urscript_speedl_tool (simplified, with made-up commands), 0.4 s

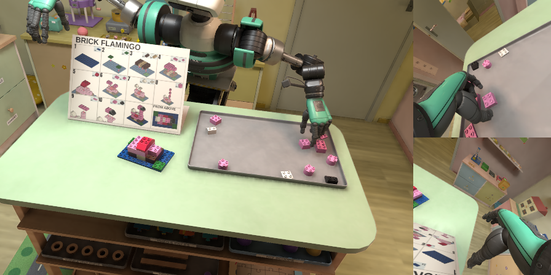R -454 393 964, 0 100 0, -29 0 -96, 96, tips 15 -12 123, 21 106 124, 4 106 125, -13 107 122, -28 104 102. L 401 650 832, 1 100 0, -21 0 98, 38, tips 15 -10 124, 15 -83 126, 7 -43 74, -10 -40 66, -22 -39 59. Base. Camera 1499, 5 63 77, 100 -7 0

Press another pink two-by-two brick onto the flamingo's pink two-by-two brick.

right: speedl(in_tool([0.000, 0.000, 0.000, 0.00, 0.00, 0.00]), a=5)
right: rq_move(0)
right: set_thumb([0.000, 0.000, 0.000])
right: set_index([0.000, 0.000, 0.000])
right: set_middle([0.000, 0.000, 0.000])
right: set_ring([0.000, 0.000, 0.000])
right: set_little([0.000, 0.000, 0.000])
left: speedl(in_tool([-0.002, 0.000, 0.017, 0.00, 0.00, 0.00]), a=5)
left: rq_move(176)
left: set_thumb([0.002, -0.014, -0.002])
left: set_index([0.000, 0.013, 0.000])
left: set_middle([0.000, 0.000, 0.000])
left: set_ring([0.000, 0.000, 0.000])
left: set_little([0.000, 0.000, 0.000])
set_base([0.000, 0.000, 0.000])
